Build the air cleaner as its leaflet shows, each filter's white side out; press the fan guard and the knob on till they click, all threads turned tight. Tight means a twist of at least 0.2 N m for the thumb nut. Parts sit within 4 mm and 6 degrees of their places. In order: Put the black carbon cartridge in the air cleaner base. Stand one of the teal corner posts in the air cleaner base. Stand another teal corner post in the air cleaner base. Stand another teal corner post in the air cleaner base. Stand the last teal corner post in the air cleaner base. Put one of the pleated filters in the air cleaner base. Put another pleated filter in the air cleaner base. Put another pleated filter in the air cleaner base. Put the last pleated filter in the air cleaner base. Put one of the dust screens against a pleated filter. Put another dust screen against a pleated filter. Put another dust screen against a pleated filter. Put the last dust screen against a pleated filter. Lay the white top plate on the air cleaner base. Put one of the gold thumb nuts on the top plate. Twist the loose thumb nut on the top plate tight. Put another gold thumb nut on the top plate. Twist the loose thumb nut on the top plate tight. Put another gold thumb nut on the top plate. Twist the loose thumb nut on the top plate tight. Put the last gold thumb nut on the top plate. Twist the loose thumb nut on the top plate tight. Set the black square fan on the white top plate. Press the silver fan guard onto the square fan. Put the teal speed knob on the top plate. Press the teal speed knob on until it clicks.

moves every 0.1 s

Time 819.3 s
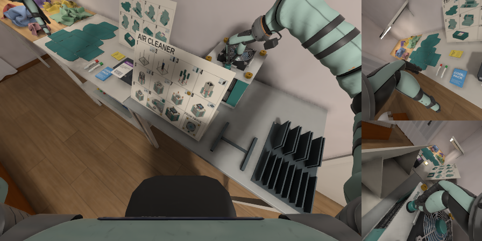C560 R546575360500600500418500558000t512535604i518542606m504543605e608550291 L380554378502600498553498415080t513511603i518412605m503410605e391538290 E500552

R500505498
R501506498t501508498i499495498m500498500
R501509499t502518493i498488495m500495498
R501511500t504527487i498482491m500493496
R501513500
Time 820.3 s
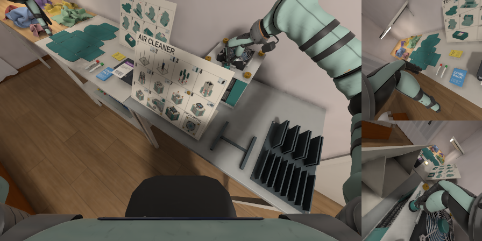C560 R546576361500600501418500558000t510539603i517537604m503542604e608551293 L381554380502600499553498415080t513511603i518412605m503410605e391538293 E500552

R499505502t506523488
R499500502
R499496501
R500494499
R501493497
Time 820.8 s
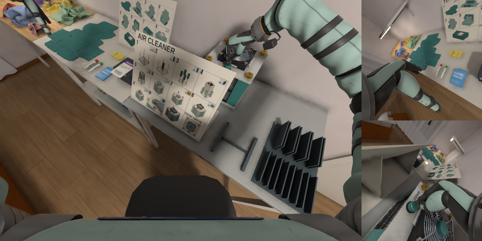C560 R546575359500600500418500558000t510541602i517538604m503542605e608550291 L381555379502600498553497415080t513511603i518412605m503410605e391538289 E500552

hold
hold
hold
hold
hold
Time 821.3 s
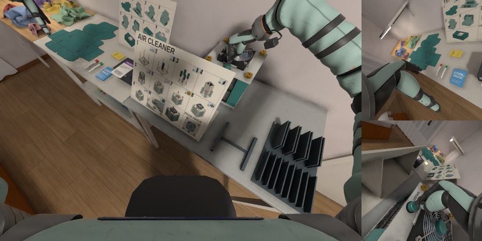C560 R546574359500600500418500558000t510541602i517538604m503542605e608550291 L380554378502600499553498415080t513511603i518412605m503410605e391538290 E500552

Rt505518491i499488494
R501499498t503510495i500494497m500497498
Rt502502499i501499500m499500500
Rt501498500i501501501m500501501
Rt501498500i500501501
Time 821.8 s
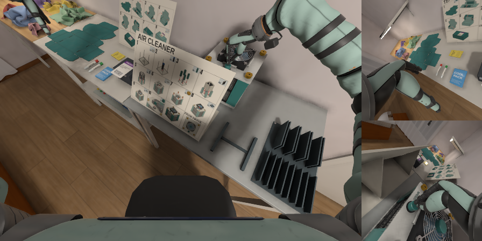C560 R546574359500600500418500558000t510539603i519540605m502544605e609550291 L380554378502600499553498415080t513511603i518412605m503410605e390538290 E500552

hold
R500499499
Rt501495500i501505501m500504500
Rt500486501i502515503m499513501
Rt501480501i502519502m500518500
Rt501483501i500520501
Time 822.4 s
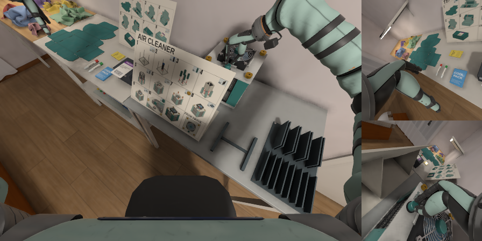C560 R546575359500600500418500558015t511525604i520551608m502555606e609550291 L380554378502600499553498415080t513511603i518412605m503410605e391538290 E500552

Ri499513498
hold
Ri499502499
hold
Rt501501500i499500499
hold
Ri499500500
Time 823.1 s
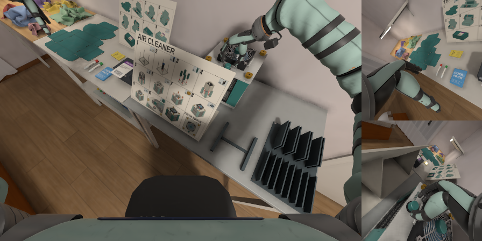C560 R546575359500600500418500558034t512516604i518563605m503563606e609550291 L380554378502600498553498415080t513511603i518412605m503410605e391538290 E500552

hold
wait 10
R500501499
R500503499
R501506498
R501509498
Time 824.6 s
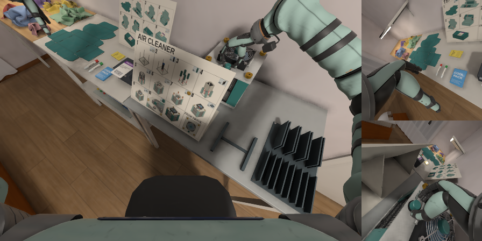C560 R546577359500600500418500558034t512516604i518563605m503563606e609551291 L380554378502600498553498415080t513511603i518412605m503410605e391538290 E500552

R500507499
R500504499
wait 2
R501499499
hold
Rt500502501i500497500m501496500
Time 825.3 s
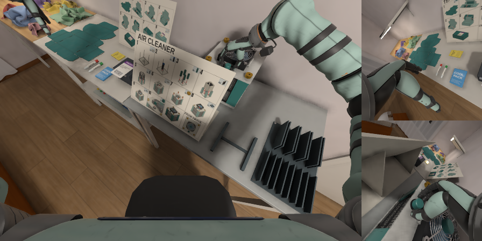C560 R546579359500600500418500558034t512516604i518563605m503563606e609552291 L380554378502600498553498415080t513511603i518412605m503410605e391538290 E500552

Rt500504501i500495500m501494500
Rt500505500i500495500m500494500
Rt500506500i500495500m500494500
Rt500506500i500495500m500494500
Rt500505500i500494500m500494500
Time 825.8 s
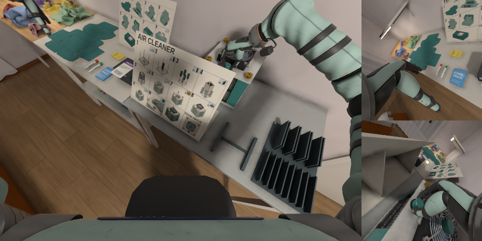C560 R546579359500600500418500558019t513523605i518556606m504554606e609552291 L380554378502600498553498415080t513511603i518412605m503410605e391538290 E500552

Rt500501499i500498499m500498499
Rt501506498i500496498m500498498
Rt501511497i500494498m500496498
Rt501513496i500492498m500495498
Rt500508498i500495499m500497499
Rm500496499
hold
hold
hold
hold
R500497498
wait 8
R500496498
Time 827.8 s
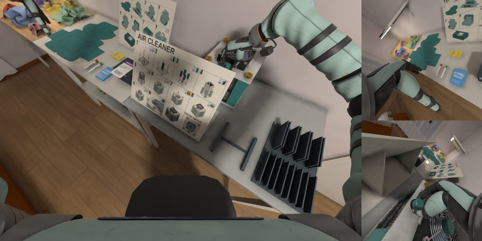C560 R546579359500600500418500558017t513524604i518555605m503553606e609552290 L380554378502600498553498415080t513511603i518412605m503410605e390538290 E500552

R501495498
R501495499
R500495499t501509498i499493498m501495498
R500494498t500510497
Rt500512497i499492498
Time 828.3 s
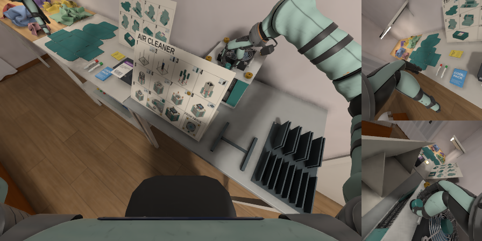C560 R546579359500600500418500558017t513524604i518555605m504553606e609552290 L380554378502600498553498415080t513511603i518412605m503410605e390538289 E500552

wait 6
Rt500506499i500496499m500497499
Rt500501500i500500501m500499500
Rt500499500i500501500m500501500
Rt500499500i500502500m500502500
Rt500498499i500502499m500502499
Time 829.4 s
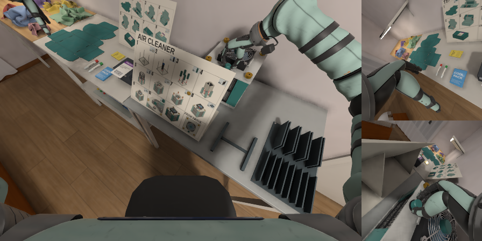C560 R546578359500600500418500558021t513522605i518557606m504555607e609552291 L380554378502600499553498415080t513511603i518412605m503410605e390538290 E500552

Rt500497500i500503500m500503500
Rt500492500i500507500m500509500
Rt500491500i500509500m500511500
Rm500508499
hold
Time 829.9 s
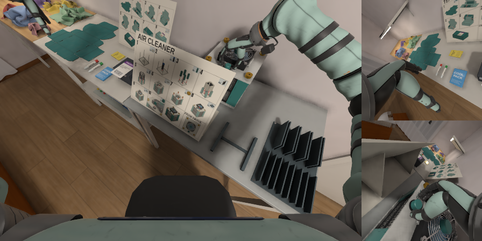C560 R546578359500600500418500558038t513515605i518565606m504565606e609552291 L381554378502600498553498415080t513511603i518412605m503410605e391538290 E500552

hold
hold
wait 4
R500494499
R500487499
R501476497
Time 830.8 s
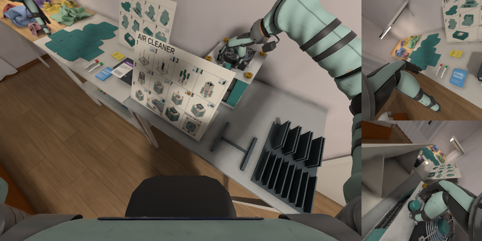C560 R546576359500600500418500558042t513512604i518567606m504567605e609550291 L380554378502600498553498415080t513511603i518412605m503410605e390538290 E500552

R501463495
R502461486
R505469473
R507480461
R509488453
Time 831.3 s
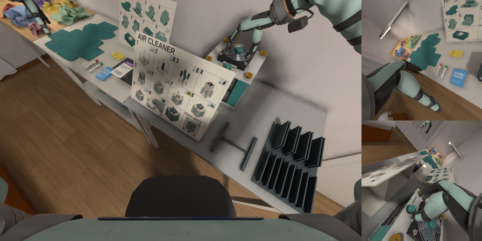C560 R548560349500600501419500558042t513512604i518567606m504567605e615541286 L381554378502600498553497415080t513511603i518412605m503410605e391538290 E500552

R508494457
R506497470
R503498483
R501499493
hold
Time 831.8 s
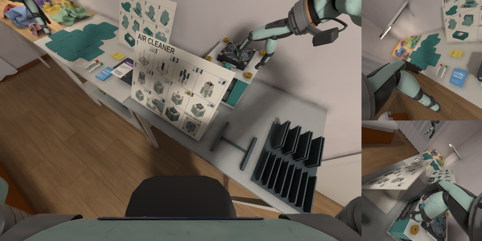C560 R550558335500600500418500558042t513512604i518567606m504567605e622538277 L381554379502600498553498415080t513511603i518412605m503410605e391538290 E500552

hold
hold
hold
hold
hold
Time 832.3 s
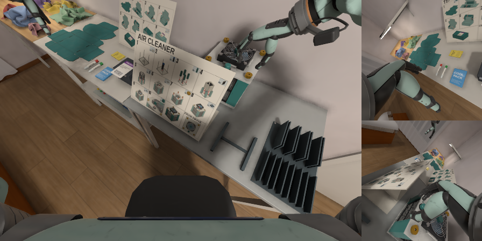C560 R551558335500600500418500558042t513512604i518567606m504567605e622538277 L380554379502600499553498415080t513511603i518412605m503410605e391538290 E500552

hold
hold
hold
hold
hold
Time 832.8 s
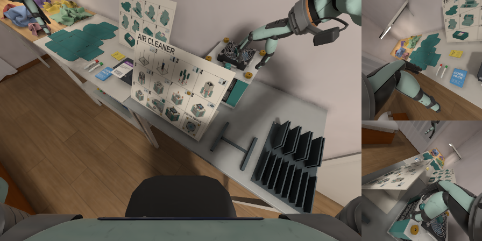C560 R551558335500600500418500558042t513512604i518567606m504567605e622538276 L380554379502600498553498415080t513511603i518412605m503410605e391538290 E500552

done
